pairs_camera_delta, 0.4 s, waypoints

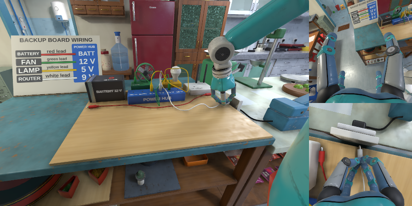R 285 -9 531, 36 74 56, -35 67 -66, 0, tips 0 -5 122, 6 0 122, 0 9 124, -10 0 123. L -448 -66 -212, -15 4 99, 82 -56 15, 126, tips 0 73 123, 73 0 123, 0 -73 123, -73 0 123. Base. Head -44 28. Camera 272, 0 -88 -47

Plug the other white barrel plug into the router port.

R: position x=-27 y=+5 z=-10 rotation rx=-0.1 ry=-0.1 rz=+0.1 grip=+1 thumb thumb_x=+0 thumb_y=+6 thumb_z=-4 index index_x=-11 index_y=+0 index_z=-6 middle middle_x=+0 middle_y=-13 middle_z=-8 ring ring_x=+12 ring_y=+0 ring_z=-7 | L: position x=+0 y=+0 z=+0 | head pan=+0.2 tilt=+0.0
